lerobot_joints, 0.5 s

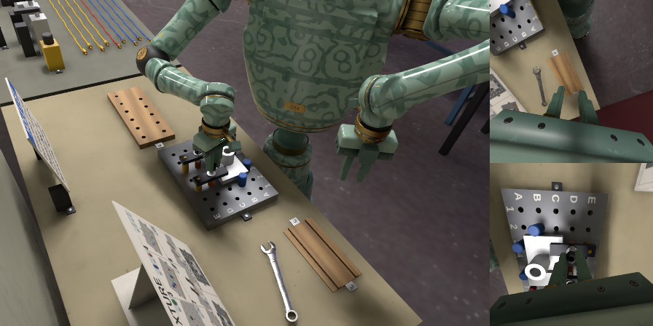R joints 35 36 -57 117 93 -128 -138, 345 -164 971, 1 0 -100, 91 -41 1, 16. L joints 119 36 -129 117 -99 72 -116, 388 176 1111, 0 1 -100, -22 97 1, 27. Torso joints 472. Base. Camera 1028 64 1681, -71 -15 -69, -30 95 10
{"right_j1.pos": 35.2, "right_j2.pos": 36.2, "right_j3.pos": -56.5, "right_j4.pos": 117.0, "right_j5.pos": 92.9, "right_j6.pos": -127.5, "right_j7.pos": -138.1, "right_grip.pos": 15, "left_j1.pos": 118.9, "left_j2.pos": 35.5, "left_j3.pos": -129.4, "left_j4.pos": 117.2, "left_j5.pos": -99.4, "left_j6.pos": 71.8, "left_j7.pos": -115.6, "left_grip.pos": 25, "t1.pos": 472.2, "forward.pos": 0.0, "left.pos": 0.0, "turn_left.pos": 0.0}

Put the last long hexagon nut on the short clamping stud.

{"right_j1.pos": 34.3, "right_j2.pos": 36.9, "right_j3.pos": -56.1, "right_j4.pos": 117.3, "right_j5.pos": 91.8, "right_j6.pos": -126.6, "right_j7.pos": -139.2, "right_grip.pos": 7, "left_j1.pos": 118.9, "left_j2.pos": 35.4, "left_j3.pos": -129.3, "left_j4.pos": 117.1, "left_j5.pos": -99.3, "left_j6.pos": 71.8, "left_j7.pos": -115.6, "left_grip.pos": 25, "t1.pos": 472.0, "forward.pos": 0.1, "left.pos": 0.0, "turn_left.pos": 0.0}
